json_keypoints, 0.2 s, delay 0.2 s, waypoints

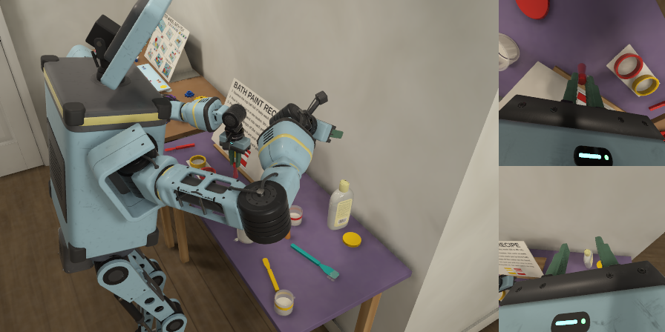R 552 -278 452, 85 19 -50, 26 -96 7, 50. L 456 126 109, 0 0 -100, -47 88 0, 15. Base. Camera -166 -1075 1127, 39 69 -61, 87 -49 0
{"right": {"points": [450.1, -300.3, 511.9, 542.6, -243.9, 449.6, 560.5, -311.3, 454.4]}, "left": {"points": [455.8, 125.4, 229.0, 447.5, 141.4, 109.0, 464.0, 110.1, 108.9]}, "base": [0.0, 0.0, 0.000]}

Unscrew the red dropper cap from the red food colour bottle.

{"right": {"points": [424.3, -241.9, 412.0, 520.6, -177.3, 365.3, 544.7, -241.6, 378.6]}, "left": {"points": [459.3, 114.9, 258.8, 463.6, 119.6, 138.5, 464.1, 99.7, 139.4]}, "base": [0.0, -0.1, 0.000]}
